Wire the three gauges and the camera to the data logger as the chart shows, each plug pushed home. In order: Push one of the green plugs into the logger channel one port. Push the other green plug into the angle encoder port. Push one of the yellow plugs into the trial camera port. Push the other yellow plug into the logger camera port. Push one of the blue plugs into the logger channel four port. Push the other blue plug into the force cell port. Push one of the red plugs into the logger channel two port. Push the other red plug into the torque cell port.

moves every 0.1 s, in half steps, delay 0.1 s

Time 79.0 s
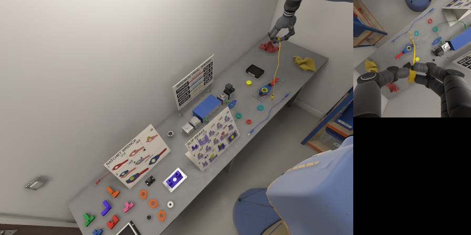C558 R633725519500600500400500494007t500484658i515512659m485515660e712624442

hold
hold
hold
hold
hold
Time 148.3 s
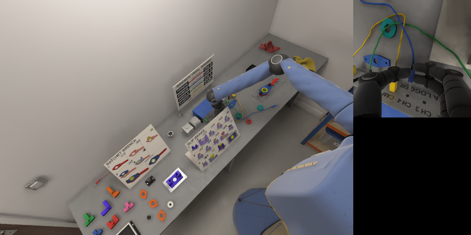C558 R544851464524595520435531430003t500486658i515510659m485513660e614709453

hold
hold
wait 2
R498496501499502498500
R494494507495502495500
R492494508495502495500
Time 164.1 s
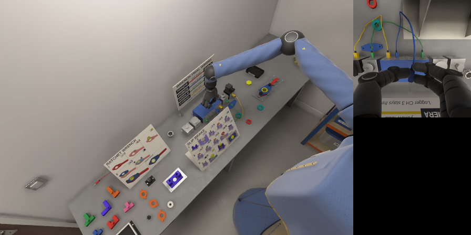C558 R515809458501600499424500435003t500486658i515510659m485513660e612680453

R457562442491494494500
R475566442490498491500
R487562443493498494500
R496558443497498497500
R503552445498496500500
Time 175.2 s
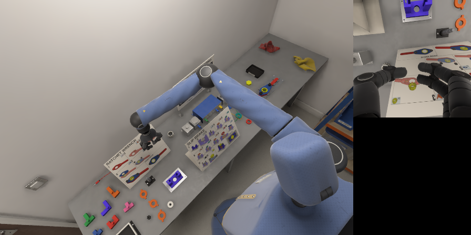C558 R410801380500600500417500444022t500477659i515522660m485522660e507677411

B514570532
B513568532
B513566531
B512563530
B511560528
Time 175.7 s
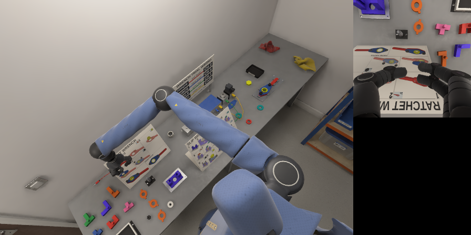C558 R359801335500600500425500433022t500477659i515522660m485522660e448677377

B511555526
B510550524
B509545521
B508539518
B507531515
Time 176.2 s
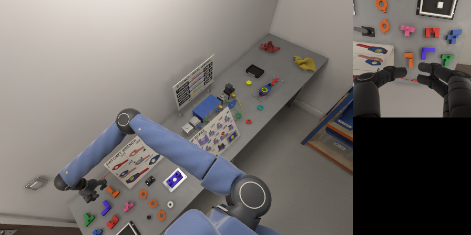C558 R331801304500600500431501427022t500477659i515522660m485522660e419677356

B505525512
B504518508
B502511505
hold
hold
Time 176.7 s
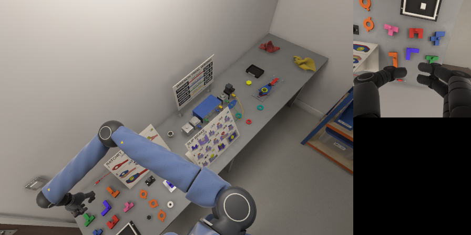C558 R318801287500600501434501424022t500477659i515522660m485522660e404677343

hold
hold
hold
hold
hold
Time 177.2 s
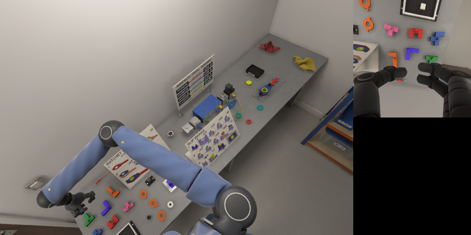C558 R318801288500600500435500424022t500477659i515522660m485522660e404677343

hold
hold
R496502507
R491508520502502500500
R482518539501504502500
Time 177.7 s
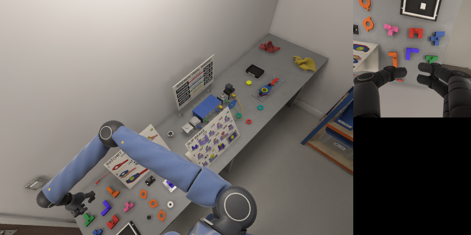C558 R318801289500600500435500424022t500477659i515522660m485522660e404677343

R473524557503504503500
R466532576505506505500
R463536581505506505500e501526504
R465544582505506505500e497530497
R465548574505506505500
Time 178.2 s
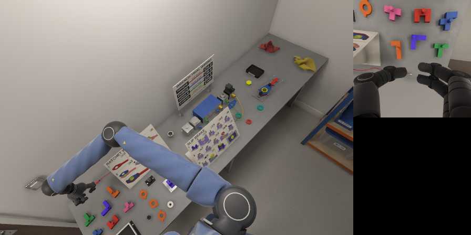C558 R310809306498600503431500428022t500477659i515522660m485522660e405682345

R466556568505504505500
R465560564507504506500
R472566555507504506500
R474566547506504508500
R477566542
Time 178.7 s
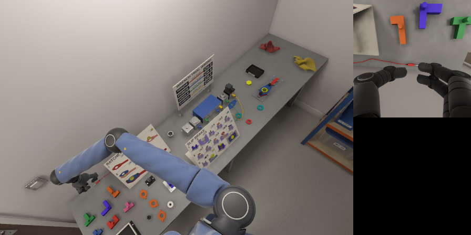C558 R300826326494600507428500431022t500477659i515522660m485522660e403695342

R479560536505502505500e485556467
R483542525505502505500e490540473
R491524512e493528480
R497510503503500503500
R500500500
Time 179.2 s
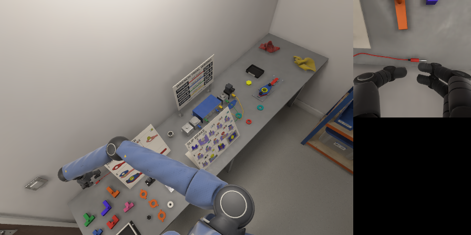C558 R295840335491599509426500432022t500477659i515522660m485522660e401706337

hold
hold
hold
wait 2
R502508500
R504522507
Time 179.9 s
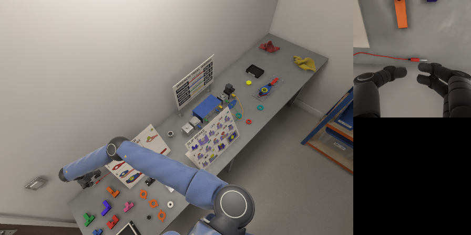C558 R294840335490599510426500432022t500477659i515522660m485522660e401706337

R507538512500498500500
R510546517
R510552517
R507546512
R505536505500498500500
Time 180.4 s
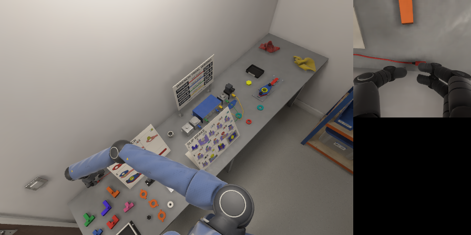C558 R296853340491599510427500432022t500477659i515522660m485522660e402716335

R502524500
R503518497
R503516497
R500510498
R501500496
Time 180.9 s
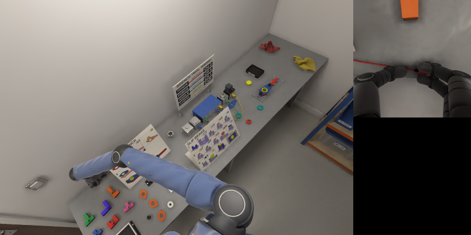C558 R296860340491599510428500431022t500477659i515521660m485522660e401721333

R505500487
R510500476
R514500462
R518500455e497496497
R518500453
